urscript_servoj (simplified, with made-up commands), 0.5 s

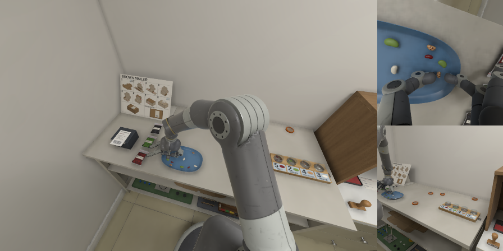R joints -45 41 16 99 -16 42 -63, 347 518 11, -6 14 -99, -39 91 16, 17, tips 0 -21 158, 30 123 159, 0 19 160, -30 122 159. Torso joints 696. Base. Camera 10 196 765, 60 33 -73, 48 -88 0
servoj([-0.7927, 0.7106, 0.2762, 1.7298, -0.2716, 0.7357, -1.1050])
rq_move(227)
set_thumb([0.000, -0.021, 0.158])
set_index([0.030, 0.123, 0.159])
set_middle([0.000, 0.019, 0.160])
set_ring([-0.030, 0.122, 0.159])
set_torso([0.696])
set_base([0.000, 0.000, 0.0000])

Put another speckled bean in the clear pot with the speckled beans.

servoj([-0.7897, 0.7122, 0.2768, 1.7370, -0.2696, 0.7224, -1.1038])
rq_move(244)
set_thumb([0.000, -0.016, 0.158])
set_index([0.030, 0.125, 0.157])
set_middle([0.000, 0.014, 0.160])
set_ring([-0.030, 0.124, 0.157])
set_base([0.000, 0.000, 0.0006])
